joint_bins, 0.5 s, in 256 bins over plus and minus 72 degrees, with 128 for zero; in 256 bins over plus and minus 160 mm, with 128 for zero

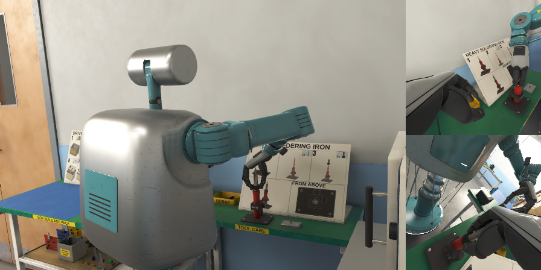R joints 101 15 -111 68 -40 70 89, 475 -32 138, 1 -1 -100, -63 78 -1, 20, tips 15 27 124, 22 63 126, 4 61 125. L joints 66 74 -68 142 46 -52 87, 416 170 202, 7 -50 -86, -100 0 -8, 27, tips 15 -26 125, 21 -68 125, 4 -68 125. Torso joints 317. Base. Camera -626 -941 586, 67 72 -17, 72 -69 -7

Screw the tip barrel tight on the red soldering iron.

150 140 100 171 115 60 209 14 127 122 129 129 133 130 128 129 128 128 128 128 128 128 128 128 72 128 128 128 128 128 128 128 128 128 128 128 128 128
